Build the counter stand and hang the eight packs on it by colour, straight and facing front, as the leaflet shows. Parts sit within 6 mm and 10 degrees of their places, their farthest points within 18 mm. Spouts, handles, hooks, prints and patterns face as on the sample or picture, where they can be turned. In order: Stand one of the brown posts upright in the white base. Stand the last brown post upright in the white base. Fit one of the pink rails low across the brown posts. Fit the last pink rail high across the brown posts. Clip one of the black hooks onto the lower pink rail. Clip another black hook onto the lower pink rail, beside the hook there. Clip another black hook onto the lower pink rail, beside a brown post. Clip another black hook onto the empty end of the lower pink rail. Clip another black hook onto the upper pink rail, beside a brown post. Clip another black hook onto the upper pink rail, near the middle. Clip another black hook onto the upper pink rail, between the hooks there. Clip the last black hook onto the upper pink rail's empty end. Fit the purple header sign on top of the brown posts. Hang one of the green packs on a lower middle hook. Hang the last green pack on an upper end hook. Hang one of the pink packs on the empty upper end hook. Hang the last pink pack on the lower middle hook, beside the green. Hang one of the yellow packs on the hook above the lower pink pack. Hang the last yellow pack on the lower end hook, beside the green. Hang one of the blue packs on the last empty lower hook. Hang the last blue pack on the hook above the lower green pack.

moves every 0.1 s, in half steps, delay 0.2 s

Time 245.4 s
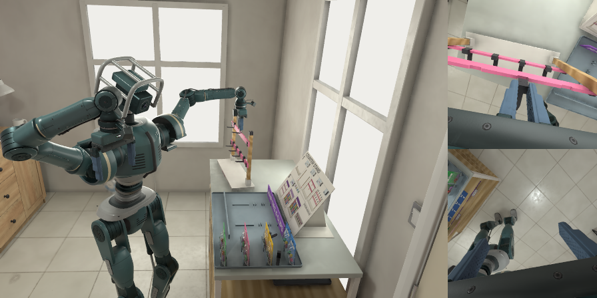C522 R422612463500600500448500415110e356592462 L529657697504600503521502402015e452611693

L504506501
L503510499
L500514500
L500516500
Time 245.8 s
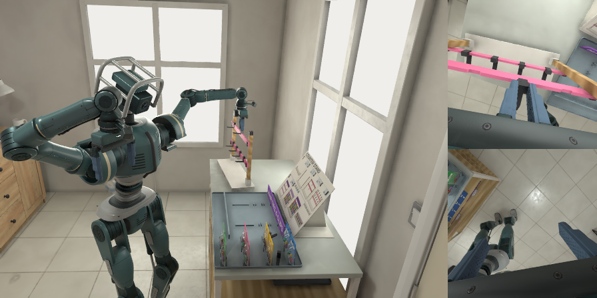C522 R422612463500600500448500415110e356592462 L530658698505600503521502402015e453612693

L500514500
L500510500
hold
hold
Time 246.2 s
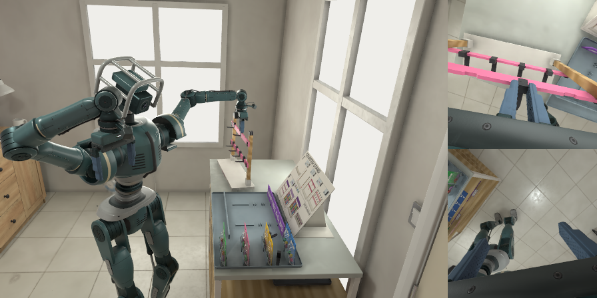C522 R422612463500600500448500415110e356592462 L530661698505600503521502402015e453612693

hold
hold
L500500500499500502511
hold
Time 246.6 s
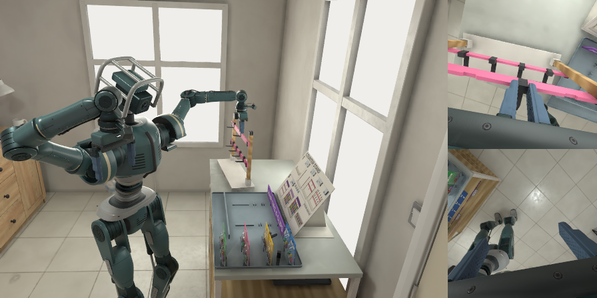C522 R422612463500600500448500415110e356592462 L530662697505600503521502402015e453612693

L500500500500500500500
hold
L497498501
L498492499
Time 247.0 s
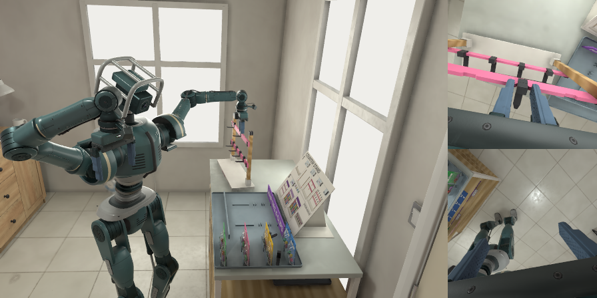C522 R422612463500600500448500415110e356592462 L530662698504600503521502402026e453612693

L492484497500500500497
L482476495
L468472494
L456472490
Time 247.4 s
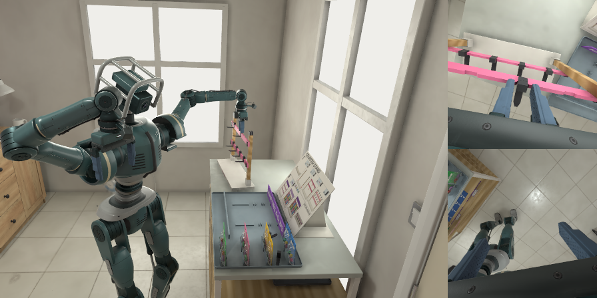C522 R422612463500600500448500415110e356592462 L529660697504600503521502402023e451611693

L456480490
L467488492
L479494496
hold
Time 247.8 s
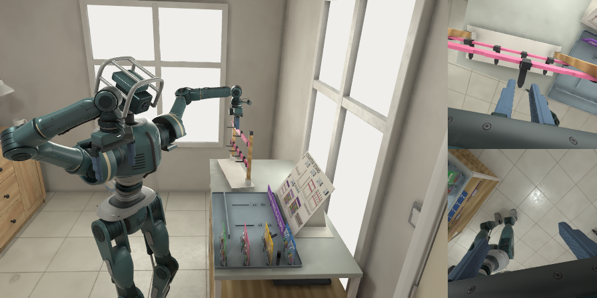C522 R422612463500600500448500415110e356592462 L520654695505600503521502402023e443609693

hold
hold
hold
Le506526509
Le507546514
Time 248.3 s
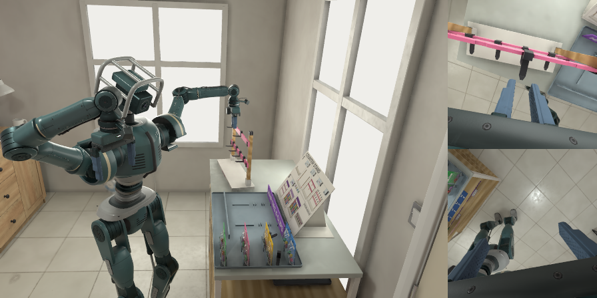C522 R422612463500600500448500415110e356592462 L519654695504600503521502402023e442609693

L500500500e510550514
Le514550512
Le518548509
L500500500e517544507
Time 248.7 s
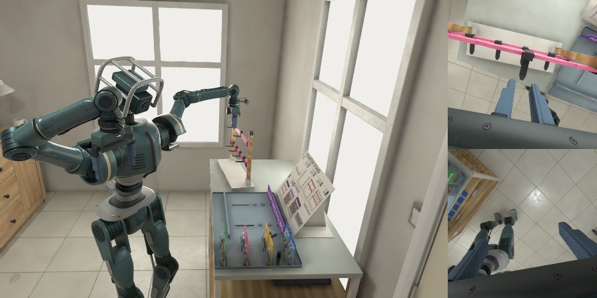C522 R422612463500600500448500415110e356592462 L519654695504600503521502402023e444619696

Le514540504
Le515530503
hold
hold
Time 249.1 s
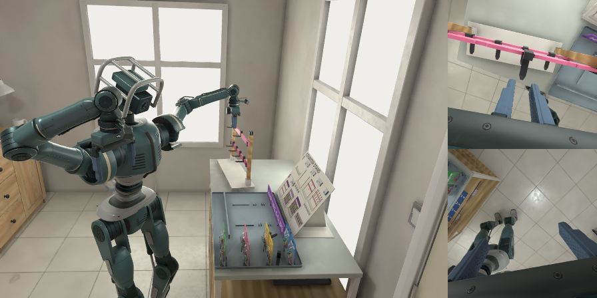C522 R422612463500600500448500415110e356592462 L519654695504600502522501402023e447627697

hold
hold
L503504492500496500504
L507508478500492500500e501488498
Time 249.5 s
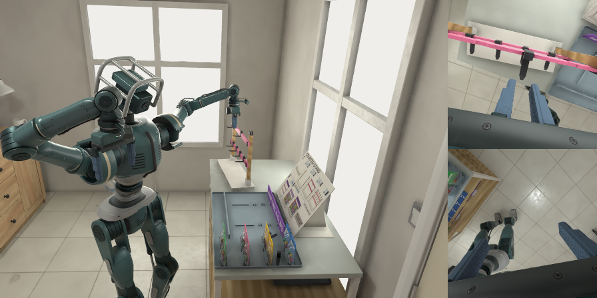C522 R422612463500600500448500415110e356592462 L519654695504600503521502402023e447627697

L511516457500484500500e499478497
L516524439498478499496e503468495
L521532421497470501500
L524538408497466501500
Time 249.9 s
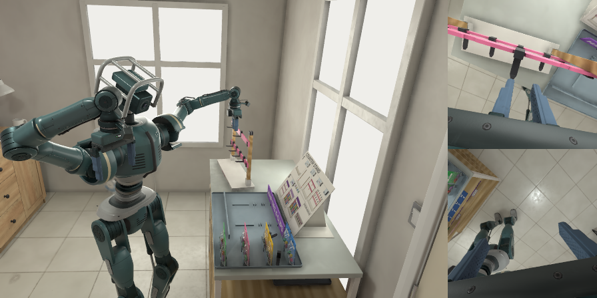C522 R422612463500600500448500415110e356592462 L521657687504600503532502405024e447623696

L526540402497464501500
L525540404497462501500
L526538405497462501500
L526538405497464501500
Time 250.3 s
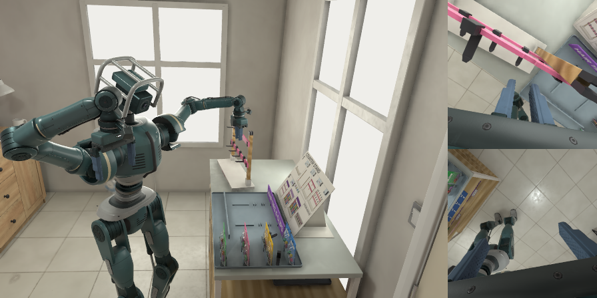C522 R422612463500600500448500415110e356592462 L526665667503600503555501417023e456624695

L526538405497464501500
L525538404497462501500
L525538404498462499500
L525540404498464499500
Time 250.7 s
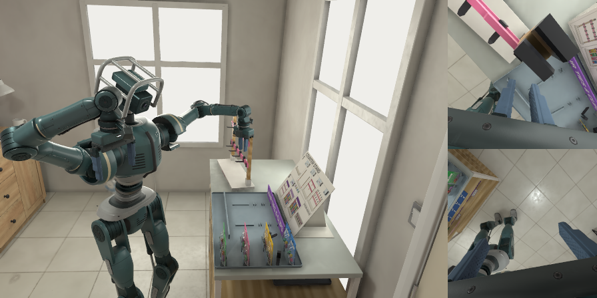C522 R422612463500600500448500415110e356592462 L532674647502600503575500434023e471629690

L526538405497464501500
L526538405497462501500
L526540405497462501500
L525540407498464499500
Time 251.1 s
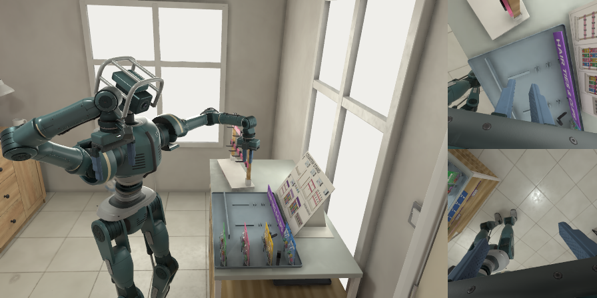C522 R422612463500600500448500415110e356592462 L537682626502600502590499457023e487638680

L526538405498464499500
L525538404497462501500e555532426
L525538404499462502500
L526538405500464500500
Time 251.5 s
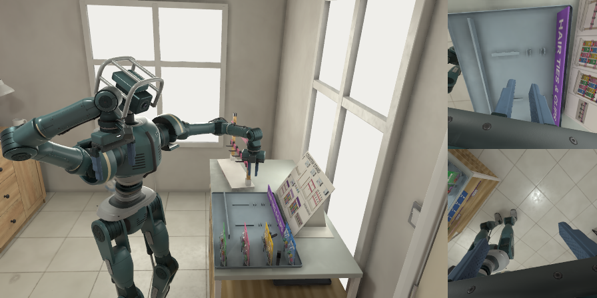C522 R422612463500600500448500415110e356592462 L543691606501600502598499483023e499646665

L526538405498464499500
L526538405498464499500
L525538404497464501500
L525540404499464502500
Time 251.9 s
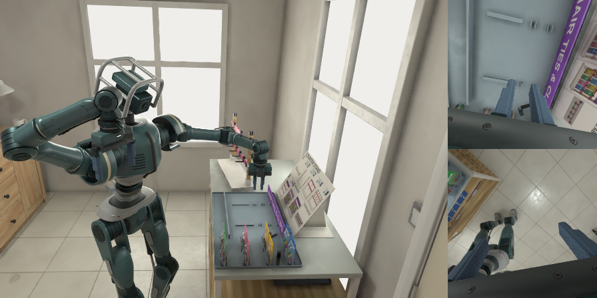C522 R422612463500600500448500415110e356592462 L548699586501600502600499510023e508653647

L524538408500464500500
L524536413498466499500
L522532419498470499500
L521530425498472499500
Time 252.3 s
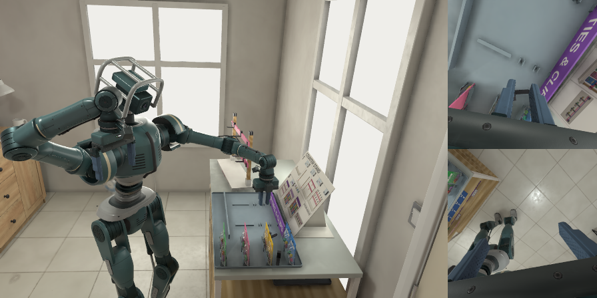C522 R422612463500600500448500415110e356592462 L553707566500600502594499535023e511657626

L518526433498474499500
L516522446500480500500
L511514464500486500500
L506508480498492499500
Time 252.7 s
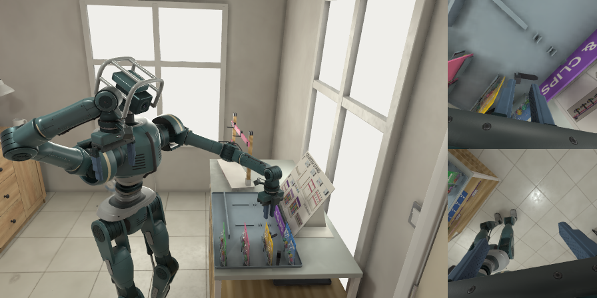C522 R422612463500600500448500415110e356592462 L557713551500600502585499552023e511658609

L502504489498496499500
hold
hold
hold
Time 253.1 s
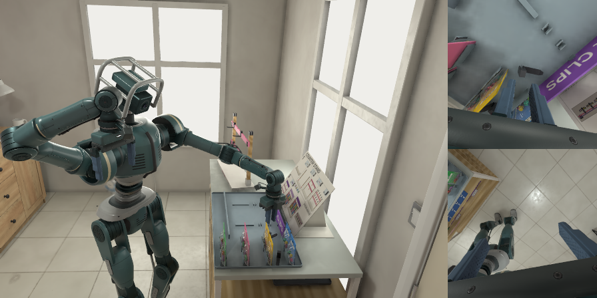C522 R422612463500600500448500415110e356592462 L558714548500600501583499555023e510658605

L500506500
L500514500
L500524500
L500530500
L500534500
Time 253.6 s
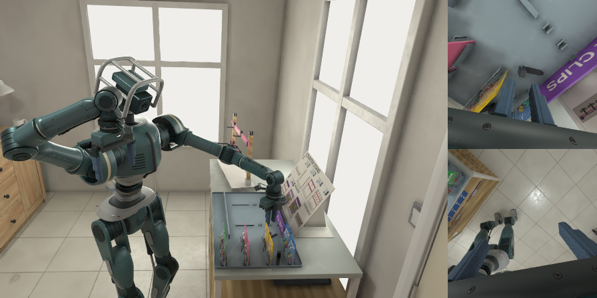C522 R422612463500600500448500415110e356592462 L558716548500600501583499555023e510659605

L500532500
L500532500
L500532500
L500530500
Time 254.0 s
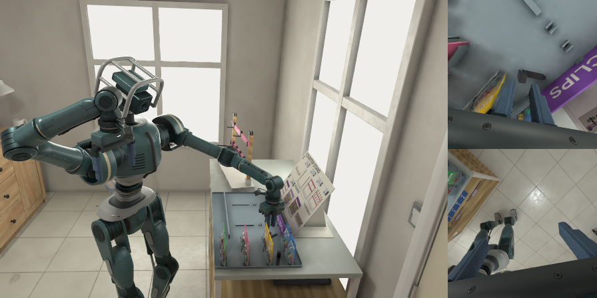C522 R422612463500600500448500415110e356592462 L558723548500600501583499555023e508662603

L500526500
L500518500
L500510500
L500504500
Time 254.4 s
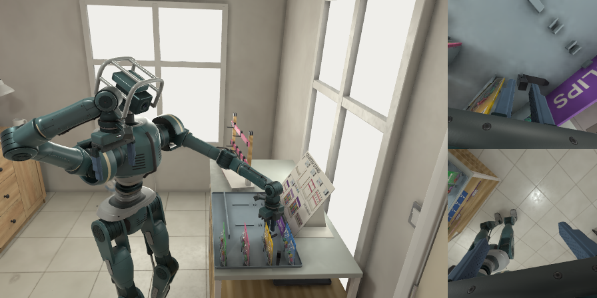C522 R422612463500600500448500415110e356592462 L558729549500600501583499555023e507663602

L500502500
hold
L500500500500500500477
hold
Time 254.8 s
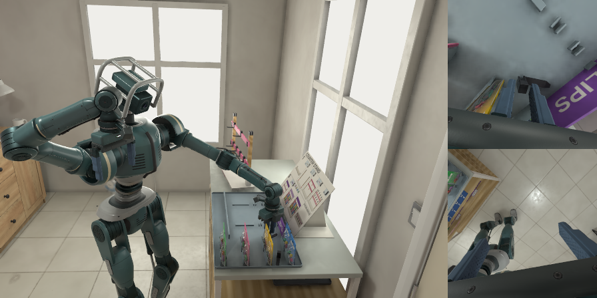C522 R422612463500600500448500415110e356592462 L558730548500600501583499555023e507664602

hold
hold
hold
hold
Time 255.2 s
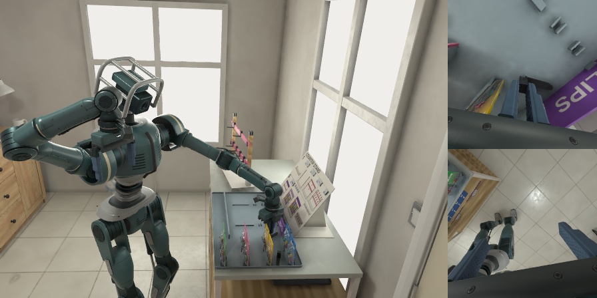C522 R422612463500600500448500415110e356592462 L558730548500600501583499555012e507664602

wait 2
L500492500
L500482500
L498466506500496500500
L497454515500490500500e512482532
L493444529500482500500
L488438540500474500500
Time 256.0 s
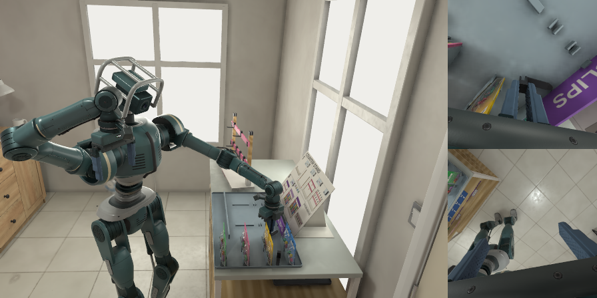C522 R422612463500600500448500415110e356592462 L558725549500600502582499557012e509662606

L485438552500468500500
L485440559501464503500
L482446564501462503500
L482448567499462502500
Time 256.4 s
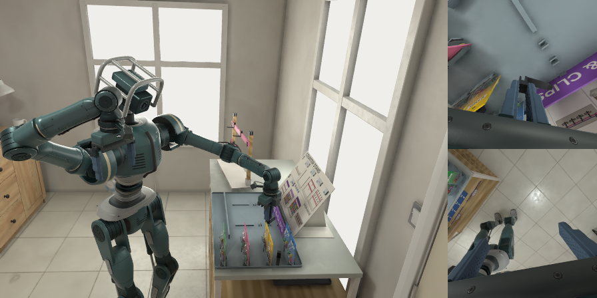C522 R422612463500600500448500415110e356592462 L555712559501600502569498572012e511659620

L481452569500462500500
L481452569502462501500
L480454571501464503500
L481454573499464502500
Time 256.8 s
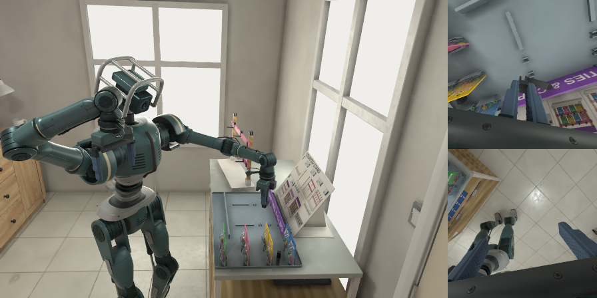C522 R422612463500600500448500415110e356592462 L551701573501600501546498589012e510657635

L481456573500462500500e484478568
L479456575502462501500
L479456575502462501500
L481458576499462502500
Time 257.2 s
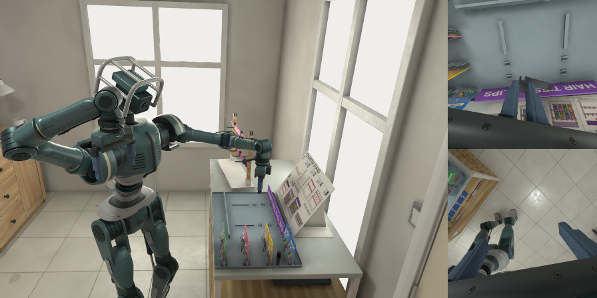C522 R422612463500600500448500415110e356592462 L547691588501600501520499598012e506653650

L480460578499462502500
L479460579502464501500
L479462579502464501500
L479462579500462500500
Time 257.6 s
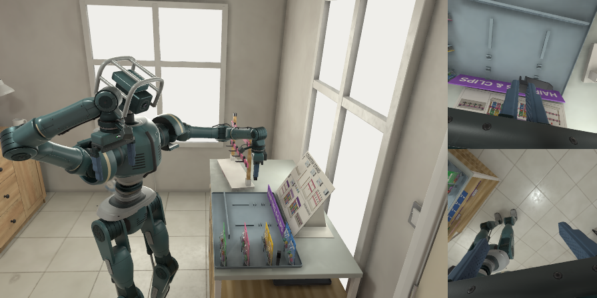C522 R422612463500600500448500415110e356592462 L543682605500600501492499600012e500648664

L479464579500462500500
L479464579500462500500
L478466581499464502500
L478468581499464502500
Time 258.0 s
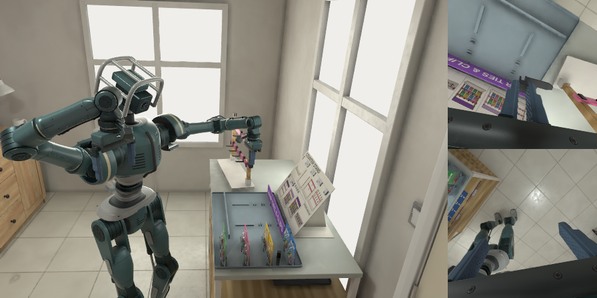C522 R422612463500600500448500415110e356592462 L538674622500600501464499593012e490640677

L477468583502462501500
L477470583502462501500
L478470584500462500500e436460535
L478472584500462500500e438466529
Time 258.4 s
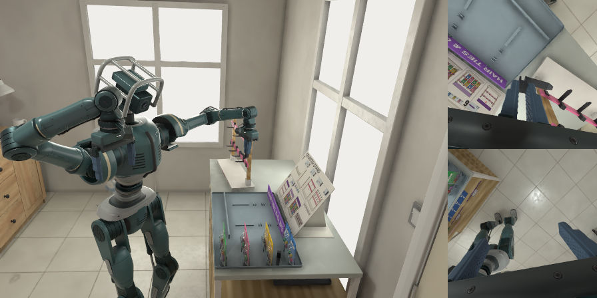C522 R422612463500600500448500415110e356592462 L533667639499600502440498580012e477630687

L478474584500462500500
L478476584500464500500
L477476586502464501500
L476478584502462501500
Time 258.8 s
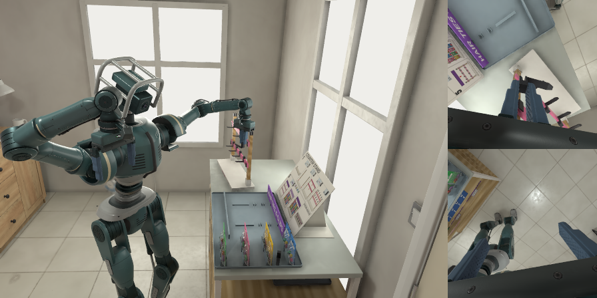C522 R422612463500600500448500415110e356592462 L529661657499600501420499560012e464623692

L476478584500462500500e445462507
L477480586500464500500e450462503
L477482586500464500500
L479484587500462500500
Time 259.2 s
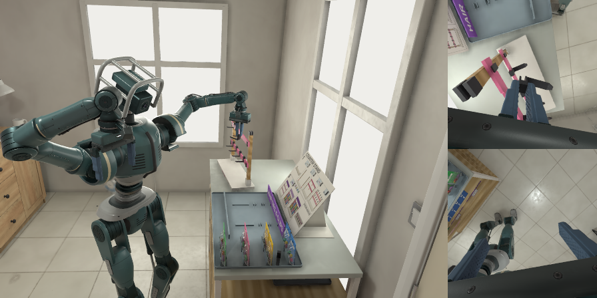C522 R422612463500600500448500415110e356592462 L524656676499600501407499536012e452616694

L478486588502462501500
L476488587502462501500
L476492587503464499500
L481496583501464498500
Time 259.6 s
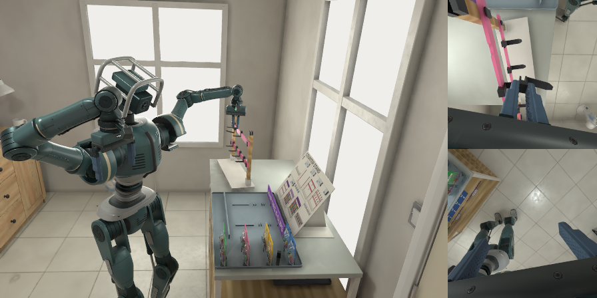C522 R422612463500600500448500415110e356592462 L519653694498600501400498509012e446613694

L493500577500468500500
L507504562500476500500
L524506544502486501500
L533506529502492501500
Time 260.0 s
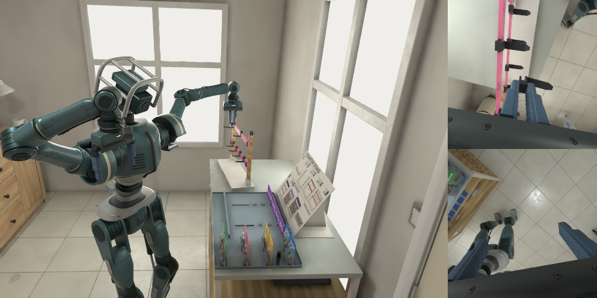C522 R422612463500600500448500415110e356592462 L516652711498600500401499484012e446612694

L529506514
L520504506
L511502502
hold
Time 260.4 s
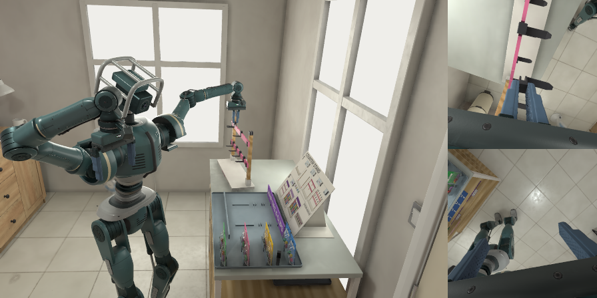C522 R422612463500600500448500415110e356592462 L521653717498600501402498479012e453614693

hold
hold
L500502500
L503506502
L508512503501498498500
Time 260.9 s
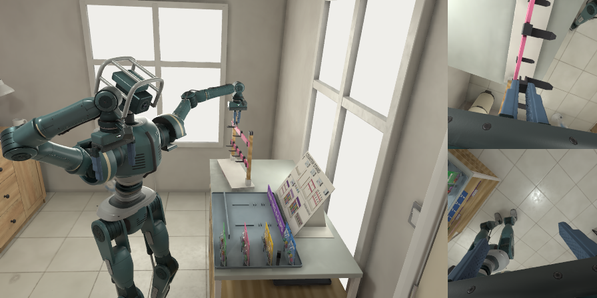C522 R422612463500600500448500415110e356592462 L522653717498600501402498479012e454614693

L509516504
L508514503
L508508503
L506504502
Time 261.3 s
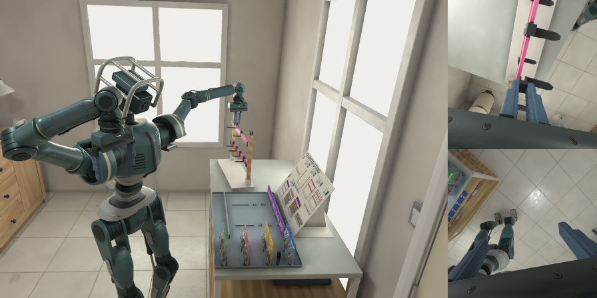C522 R422612463500600500448500415110e356592462 L524656717499600501402499478012e455615693

L506504502
L504508501
L503510499
L500514500
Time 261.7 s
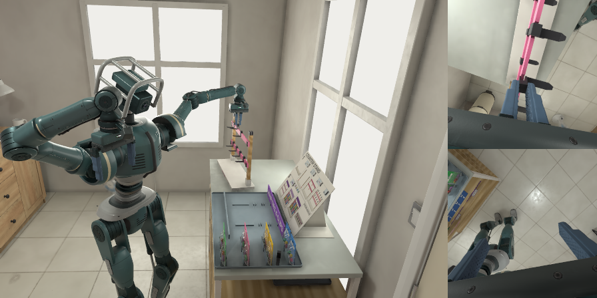C522 R422612463500600500448500415110e356592462 L525657718499600501402499478012e456615693

L500516500
L498514499
L498510499
hold
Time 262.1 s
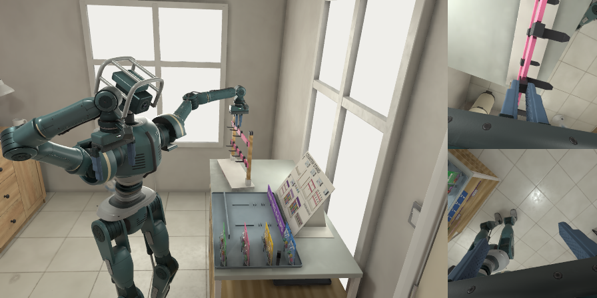C522 R422612463500600500448500415110e356592462 L525660718499600501402499478012e455616693

hold
hold
L500500500500500500511
hold
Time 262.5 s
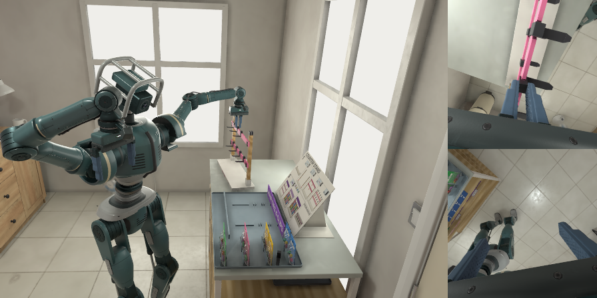C522 R422612463500600500448500415110e356592462 L525661718499600501402499478012e455616693

hold
hold
L500496500
L500492500
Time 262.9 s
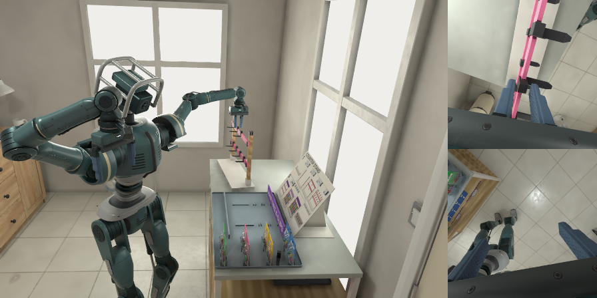C522 R422612463500600500448500415110e356592462 L525661718499600501402499478023e455616693

L496484499
L487474498
L468466494
L446464488
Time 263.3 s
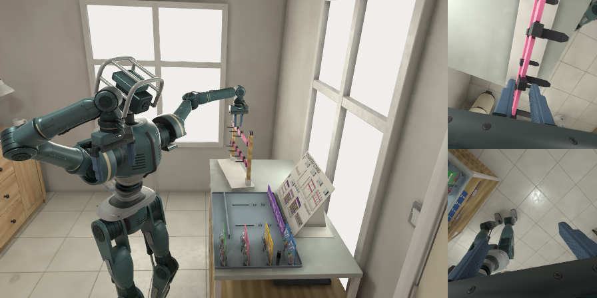C522 R422612463500600500448500415110e356592462 L524658717499600501402499478023e454615693

L429470484500500500507
L424476481
L436482484
L459488490
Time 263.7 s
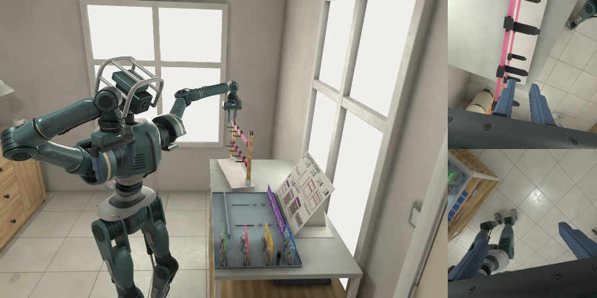C522 R422612463500600500448500415110e356592462 L510651714499600502402500478030e440612694

L477496495
hold
hold
hold
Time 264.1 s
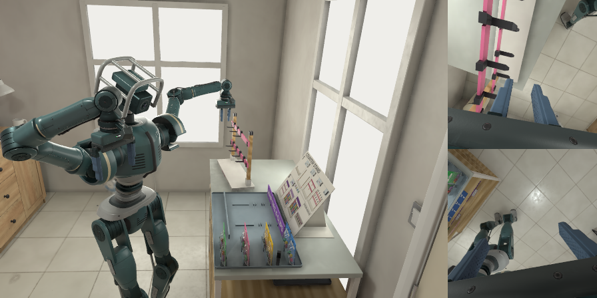C522 R422612463500600500448500415110e356592462 L504650713499600502402499478030e434611694

hold
L500498500 B501499500
B507496500
B518489500
B531481500
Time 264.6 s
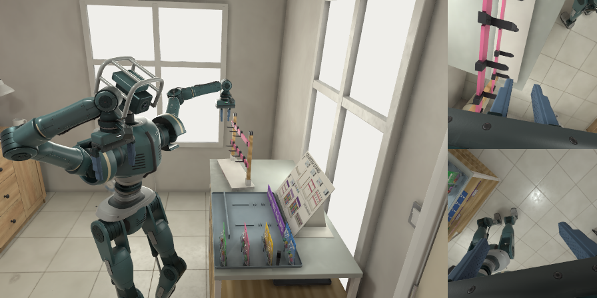C522 R422612462500600500448500415110e356592461 L505650712499600501402499478030e434611693

B542474500
B548470500
B550469500
B548471500
